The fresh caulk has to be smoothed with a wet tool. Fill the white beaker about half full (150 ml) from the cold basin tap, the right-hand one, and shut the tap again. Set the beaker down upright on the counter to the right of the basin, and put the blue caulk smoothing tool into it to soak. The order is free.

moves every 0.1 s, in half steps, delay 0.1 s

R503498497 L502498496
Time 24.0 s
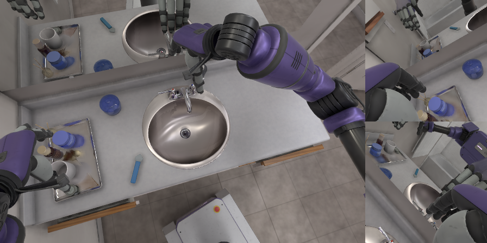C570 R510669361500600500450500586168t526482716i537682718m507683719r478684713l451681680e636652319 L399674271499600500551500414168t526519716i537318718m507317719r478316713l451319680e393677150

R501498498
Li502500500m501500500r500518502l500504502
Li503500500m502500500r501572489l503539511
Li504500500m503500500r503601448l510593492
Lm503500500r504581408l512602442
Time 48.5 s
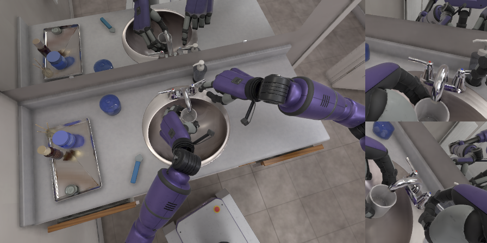C570 R555724353505600505429500570000t557637665i551692712m510571612r483565602l462565595e694679307 L515743337541577549577500436073t527469718i541370720m511369719r482425598l461427589e458729176

hold
hold
hold
hold
hold
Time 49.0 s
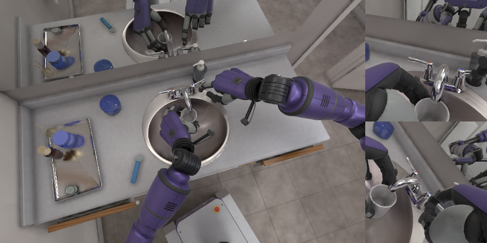C570 R555724353505600505429500570000t557637665i551692712m510571612r483565602l462565595e694679307 L515743337541577549577500436073t527469718i541370720m511369719r482425598l461427589e458729176

hold
hold
hold
hold
hold
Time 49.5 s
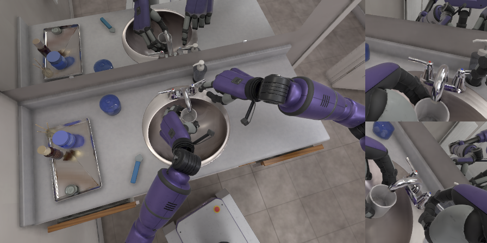C570 R555724353505600505429500570000t557637665i551692712m510571612r483565602l462565595e694679307 L515743337541577549577500436073t527469718i541370720m511369719r482425598l461427589e458729176

hold
hold
hold
hold
hold
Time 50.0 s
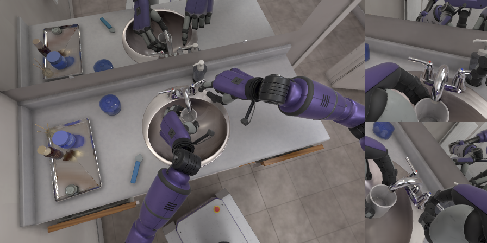C570 R555724353505600505429500570000t557637665i551692712m510571612r483565602l462565595e694679307 L515743337541577549577500436073t527469718i541370720m511369719r482425598l461427589e458729176

hold
hold
R501498503
R501498507
R503498514
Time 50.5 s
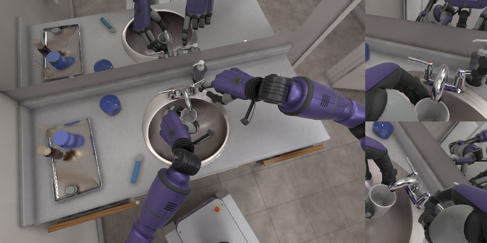C570 R555724354505600505429500570000t557637665i551692712m510571612r483565602l462565595e694679307 L515743337541577549577500436073t527469718i541370720m511369719r482425598l461427589e458729176

R504498521
R504496528
R502496531
R499496528
R499498523
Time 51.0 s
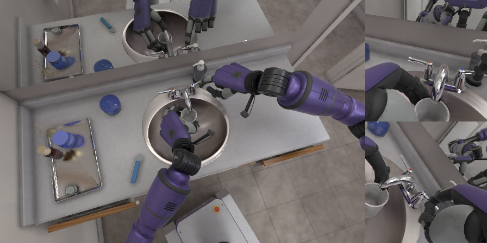C570 R555724361505600504428501570000t557637665i551688713m510571612r483565602l462565595e693678307 L515743337541577549577500436073t527469718i541370720m511369719r482425598l461427589e458729176

R498498521
R499500519i498507498
R499498513i497509497
Ri496512496
R503498503i496513496
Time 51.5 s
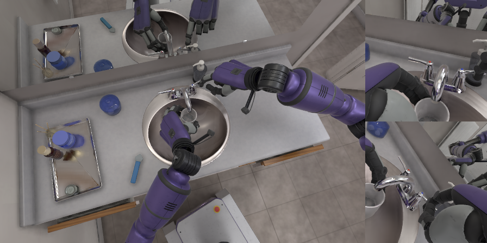C570 R555724364504600505427500568000t557637665i552683715m510571612r483565602l462565595e693678307 L515743337541577549577500436073t527469718i541370720m511369719r482425598l461427589e458729176

R506496500i495515495
R513490495i495516494
R521478491i496516494
R531462489i498514495
R539448488
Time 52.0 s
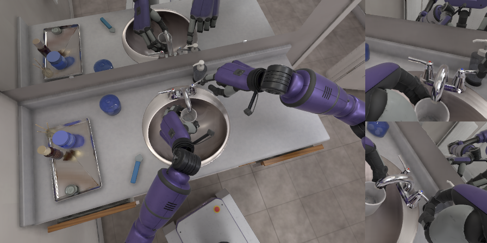C570 R559720362505600505428499569000t557637665i548700710m510571612r483565602l462565595e697677307 L515743337541577549577500436073t527469718i541370720m511369719r482425598l461427589e458729176

R548438489i501499500
R551434491i502491503
R548436494i503491503e513468505
R542444493
R531460493
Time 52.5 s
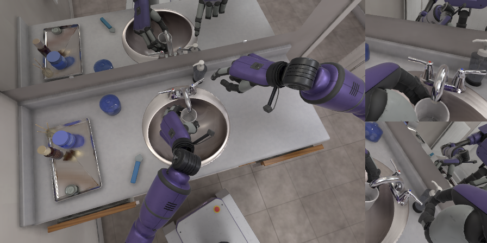C570 R571705360504600506429499570000t557637665i550693712m510571612r483565602l462565595e707668305 L515743337541577549577500436073t527469718i541370720m511369719r482425598l461427589e458729176

R519474495
R510486498
hold
hold
hold
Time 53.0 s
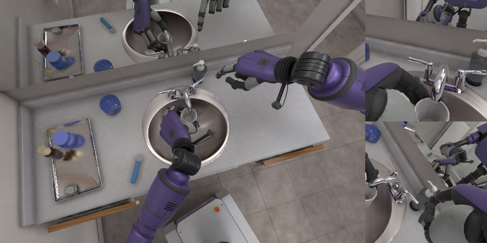C570 R573702360505600505429500570000t557637665i551693712m510571612r483565602l462565595e708667305 L515743337541577549577500436073t527469718i541370720m511369719r482425598l461427589e458729176

hold
hold
hold
R494502498
R486506498
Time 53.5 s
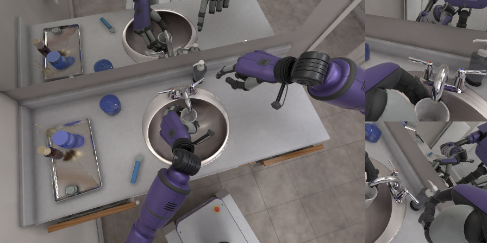C570 R573702360505600505429500570000t557637665i551693712m510571612r483565602l462565595e708667306 L515743337541577549577500436073t527469718i541370720m511369719r482425598l461427589e458729176

R470512500
R454516502
R440522503
R434524503
R434524507
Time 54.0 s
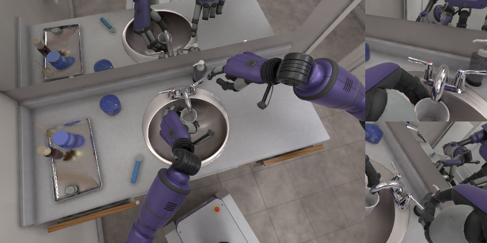C570 R560708361506600504429501570000t557637665i551693712m510571612r483565602l462565595e695671309 L515743337541577549577500436073t527469718i541370720m511369719r482425598l461427589e458729176

R438522509
R448520515
R459520520
R474520522
R482522518
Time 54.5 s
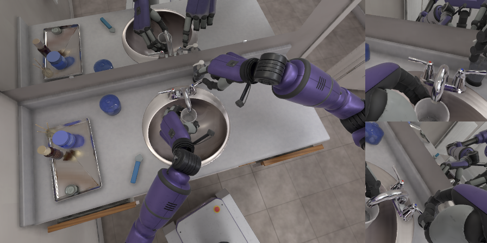C570 R547714366506600503429502570000t557637665i551693712m510571612r483565602l462565595e682675312 L515743337541577549577500436073t527469718i541370720m511369719r482425598l461427589e458729176

R490528513
R497532507e491516496
R501536503
R503534499
R503534497
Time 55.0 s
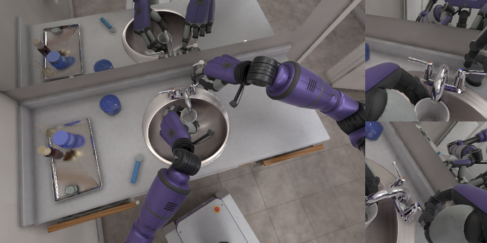C570 R546723368505600504429501570000t557637665i551693712m510571612r483565602l462565595e682678311 L515743337541577549577500436073t527469718i541370720m511369719r482425598l461427589e458729176

R506530496
R511522494
R514512493
R517504490
R519502486
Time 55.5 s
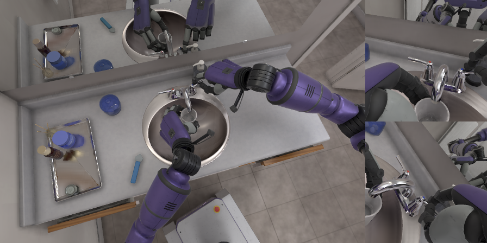C570 R548728367505600505429500570000t557637665i551696711m510571612r483565602l462565595e686681309 L515743337541577549577500436073t527469718i541370720m511369719r482425598l461427589e458729176

R519500484i499496502
R522498483
R525498482i498490504
R525498480
R521502481i499487505
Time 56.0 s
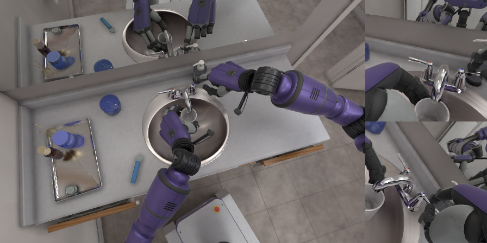C570 R552728364504600505429499571000t557637665i550705707m510571612r483565602l462565595e691681307 L515743337541577549577500436073t527469718i541370720m511369719r482425598l461427589e458729176

R518502482i500486506
R515502485i500484507
R514502486i501483507 L501496498
Ri501481508
Ri501480508
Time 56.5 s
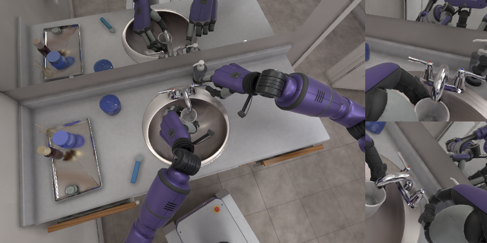C570 R555728363504600506430499572000t557637665i549698710m510571612r483565602l462565595e694681306 L515743337541577549577500436073t527469718i541370720m511369719r482425598l461427589e458729176

Ri501479508
Ri501481506
Ri502485504
R501502492i502489503
R500500494i502492502
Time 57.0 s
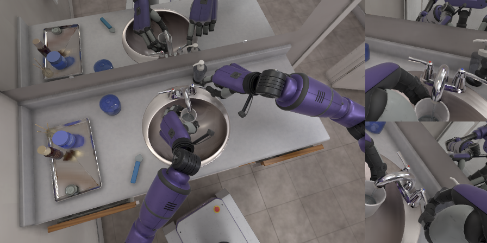C570 R555728363504600505430499572000t557637665i549685715m510571612r483565602l462565595e694681306 L515743337541577549577500436073t527469718i541370720m511369719r482425598l461427589e458729176

R501494498i502494502
R501484503i503495502
R500470504i502497501
R499454502i501498501
R498446499 Lt503484498
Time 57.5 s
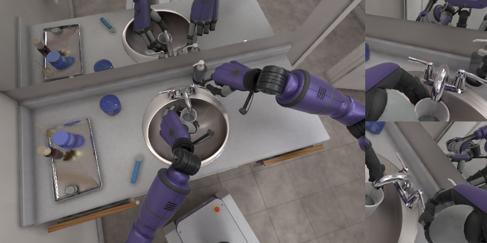C570 R555723364505600505429500571000t557637665i551681716m510571612r483565602l462565595e693678308 L515743337541577549577500436073t527469718i541370720m511369719r482425598l461427589e458729176

R502450490i500501500e479482513
R505462478i500510496
R507474466i499511496
R509486456
R510500454
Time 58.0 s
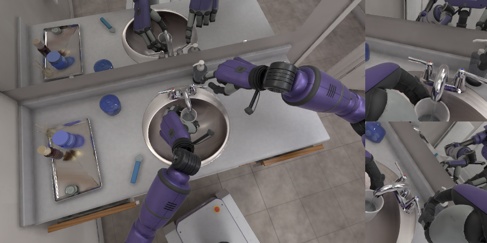C570 R556714358504600506429499570000t557637665i550692713m510571612r483565602l462565595e694675308 L515743337541577549577500436073t528469718i541370720m511370719r482425598l461427589e458729176

R508512460
R505526472
R503538482
R503540493 Lt500484498m499508498
R502534501
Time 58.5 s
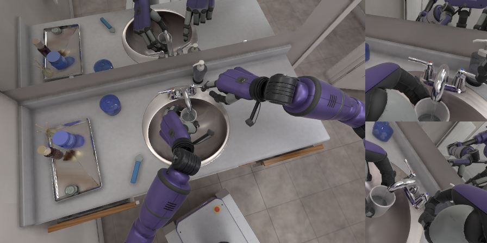C570 R557722352505600505429500570000t557637665i550692713m510571612r483565602l462565595e697678306 L515743337541577549577500436073t528469718i541370720m511370719r482425598l461427589e458729176

R502524501
R501514498
R501504498
hold
hold
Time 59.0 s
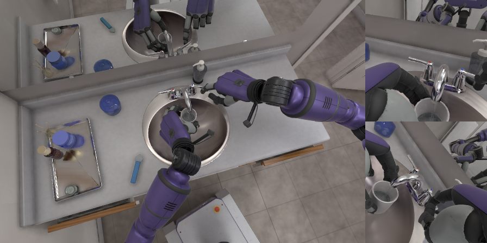C570 R558726352505600505429500570000t557637665i550692713m510571612r483565602l462565595e697680305 L515743337541577549577500436073t527469718i541370720m510370719r482425598l461427589e458729176

hold
hold
hold
hold
hold
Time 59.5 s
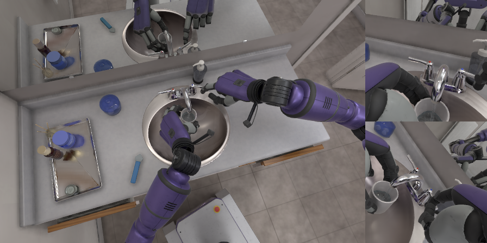C570 R558726352505600505429500570000t557637665i550692713m510571612r483565602l462565595e697680305 L515743337541577549577500436073t527469718i541370720m510370719r482425598l461427589e458729176

hold
hold
hold
R500498500
R500498506
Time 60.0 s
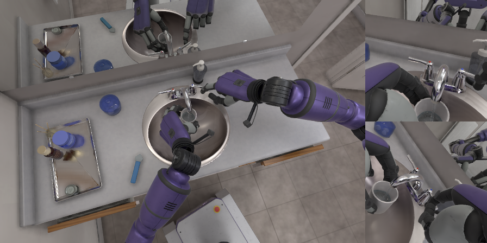C570 R557726352505600505429500570000t557637665i550692713m510571612r483565602l462565595e697680305 L515743337541577549577500436073t527469718i541370720m510370719r482425598l461427589e458729176

R500498515
R500496522
R501496529
R502496538i498504498
R501498539i497507497
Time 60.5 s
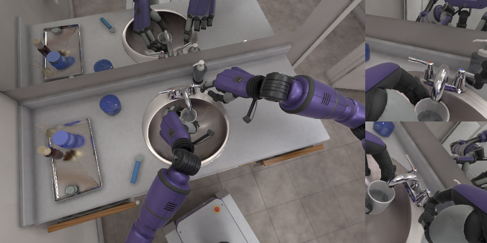C570 R557726358505600505427501569000t557637665i552686715m510571612r483565602l462565595e696679306 L515743337541577549577500436073t527469718i541370720m510370719r482425598l461427589e458729176

R498498536i497509497e472500510
R494498530i497510496
R494496526i498511496
R494496519i498512496
R497496514i498512496
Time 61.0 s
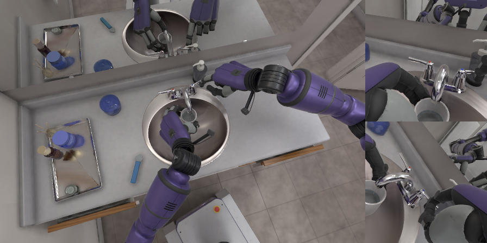C570 R555726364505600504427501568000t557637665i550686714m510571612r483565602l462565595e694678307 L515743337541577549577500436073t527469718i541370720m510370719r482425598l461427589e458729176

Ri498514495
R501496507i498516494
R506494502i498517493
R510492498i498518493
R517482490i498517493
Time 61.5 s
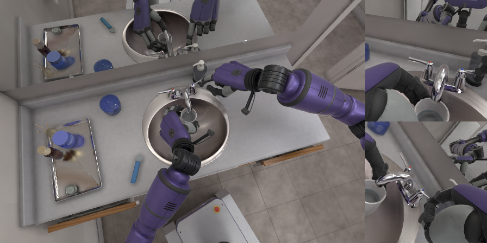C570 R556726363505600505427501568000t557637665i550691713m510571612r483565602l462565595e695678307 L515743337541577549577500436073t527469718i541370720m510370719r482425598l461427589e458729176

R524470484
R532454485
R540444486
R546440489i501495502
R548436489i501489505
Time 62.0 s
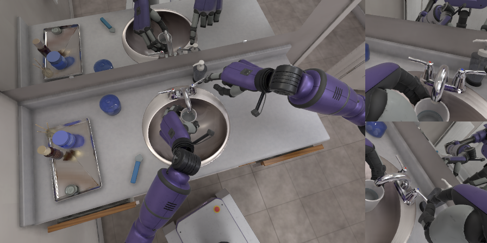C570 R565716360504600506429499570000t557637665i549703708m510571612r483565602l462565595e703674305 L515743337541577549577500436073t527469718i541370720m510370719r482425598l461427589e458729176

R546436493i501489504
R540442493i501494502e506472507 Lt500484498m501508498
R530458495
R521474496
hold
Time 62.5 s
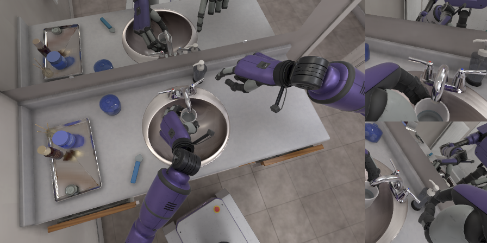C570 R574703358504600506429499570000t557637665i550693712m510571612r483565602l462565595e710667304 L515743337541577549577500436073t526469718i541370720m511369719r482425598l461427589e458729176

hold
R501498498
hold
R501498498
R492500499
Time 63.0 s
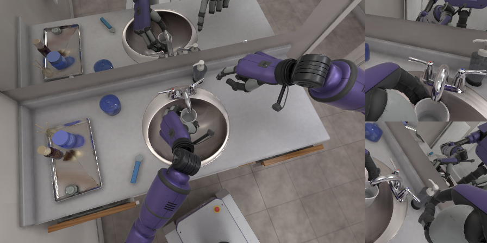C570 R574703358505600505429500570000t557637665i550693712m510571612r483565602l462565595e710666305 L515743337541577549577500436073t526469718i541370720m511369719r482425598l461427589e458729176

R480504501
R464510503
R450516505 Lt502483498m499508498
R435520506
R427522509
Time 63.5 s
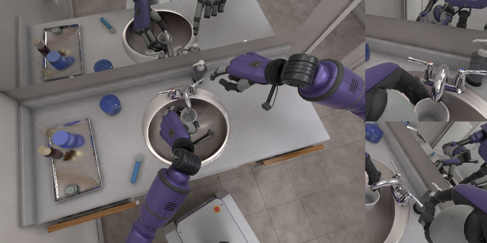C570 R563707360505600504429501570000t557637665i550693712m510571612r483565602l462565595e699670308 L515743337541577549577500436073t526469718i541370720m511370719r482425598l461427589e458729176

R427522513
R435520516
R450520521
R462520523
R477522523
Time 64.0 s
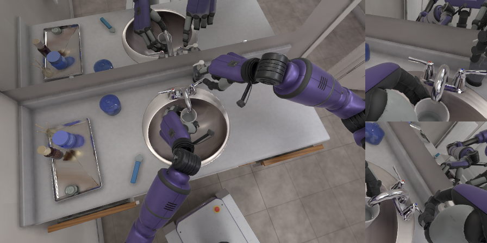C570 R548713365507600503429503570000t557637665i551693712m510571612r483565602l462565595e682674312 L515743337541577549577500436073t526469718i541370720m511370719r482425598l461427589e458729176

R487528516
R496534509
R499538502e497520492
R503540499
R503536497 Lt503483498
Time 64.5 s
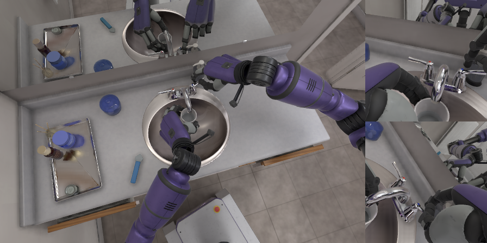C570 R545723368506600504429501570000t557637665i551693712m510571612r483565602l462565595e682678311 L515743337541577549577500436073t526469718i541370720m511370719r482425598l461427589e458729176

R509530495
R512522492
R517510490
R518500488
R516498487
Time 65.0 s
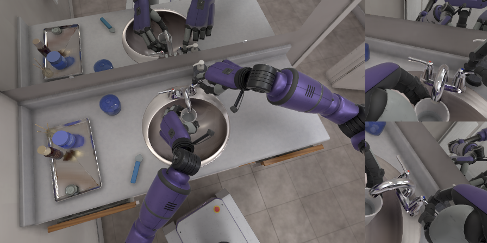C570 R548728367505600505429500570000t557637665i551697710m510571612r483565602l462565595e687680309 L515743337541577549577500436074t527469718i541370720m511370719r482425598l461427589e458729176

R516498487i499495503
R513498488i499493503
R513498490
Ri499486506
Ri499487506
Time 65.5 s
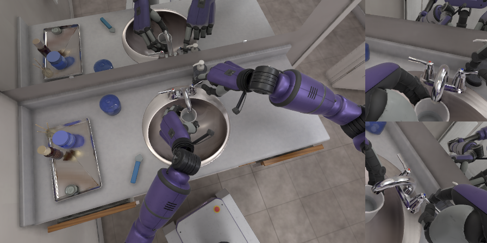C570 R550729365505600505429500571000t557637665i552704707m510571612r483565602l462565595e688680308 L515743337541577549577500436073t527469718i541370720m511370719r482425598l461427589e458729176

Ri498485506
Ri498483507
Ri498482508
R510498491i498480508
Ri498478508
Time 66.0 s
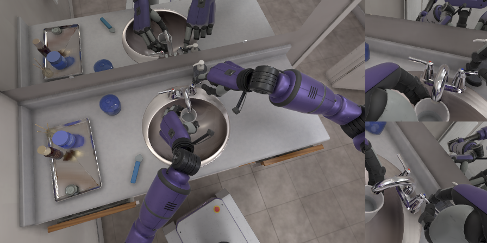C570 R550728365505600505429500571000t557637665i551701709m510571612r483565602l462565595e688680308 L515743337541577549577500436073t527469718i541370720m511370719r482425598l461427589e458729176

R511500489i497477508
R512502488i497477508
Ri498478507
Ri499480506
Ri501484505
